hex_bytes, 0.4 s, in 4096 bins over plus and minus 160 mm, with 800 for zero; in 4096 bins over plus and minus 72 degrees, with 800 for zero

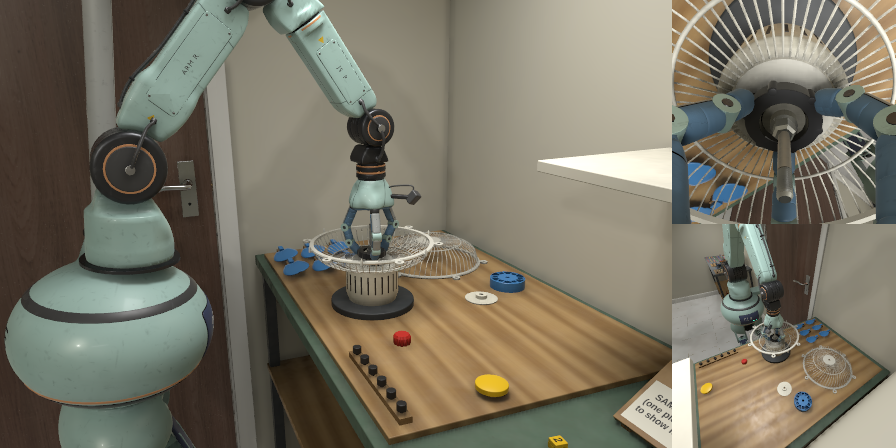R 62 360 1102, 0 100 -1, -81 -1 -59, 48, tips 0 -31 146, 27 16 146, -29 17 146. Base. Camera 494, -1 27 96, 100 3 0

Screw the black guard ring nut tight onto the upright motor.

8008077FC8018008069D980069E87C9938F48C166D8FE8B8800800800
